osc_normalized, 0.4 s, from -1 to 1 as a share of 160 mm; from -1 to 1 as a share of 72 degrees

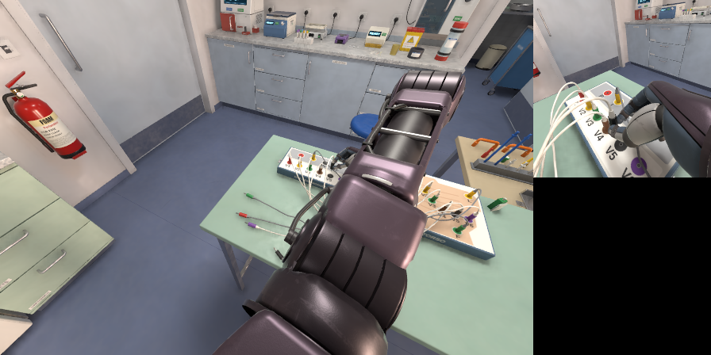R 166 -608 938, 57 46 -68, 63 -78 0, 0, tips 15 31 104, 13 49 105, 6 38 53, -8 36 47, -18 35 43. Base. Head -56 48. Camera 93 -70 1413, 37 -56 -74, -83 -55 0

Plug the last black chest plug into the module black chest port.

[-0.026, -0.014, -0.129, -0.010, -0.009, 0.000, 0.99, -0.008, -0.001, -0.001, 0.002, -0.007, -0.001, 0.000, 0.000, 0.000, 0.000, 0.000, 0.000, 0.000, 0.000, 0.000, 0.000, 0.000, 0.000, 0.000, 0.000]
